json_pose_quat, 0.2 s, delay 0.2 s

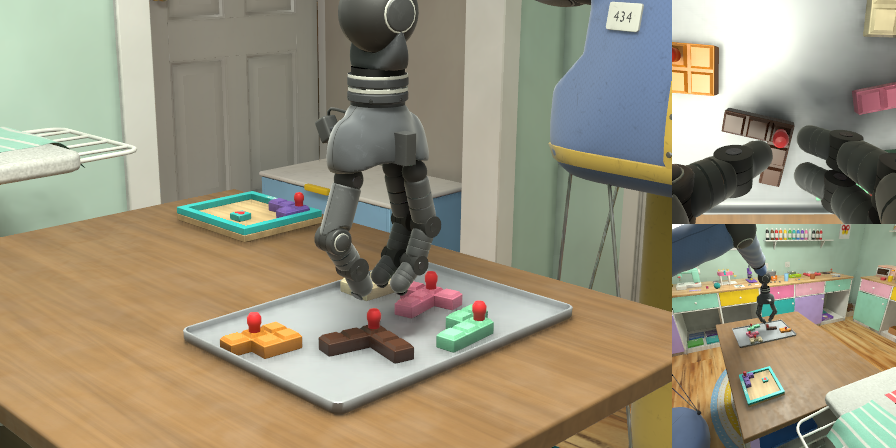R 785 103 79, 1 0 -100, -100 3 -1, 17, tips 0 -20 176, 15 19 178, -15 19 178. Camera 1444 831 408, -62 -74 -27, -77 64 -1
{"arm": {"position": [0.785, 0.103, 0.079], "rotation": [0.002, -0.697, 0.717, -0.003], "gripper": 0.017, "thumb": [0.000, -0.020, 0.176], "index": [0.015, 0.019, 0.178], "middle": [-0.015, 0.019, 0.178]}}

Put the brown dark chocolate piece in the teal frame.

{"arm": {"position": [0.791, 0.102, 0.059], "rotation": [0.003, -0.697, 0.717, -0.003], "gripper": 0.018, "index": [0.015, 0.020, 0.178], "middle": [-0.015, 0.020, 0.179]}}
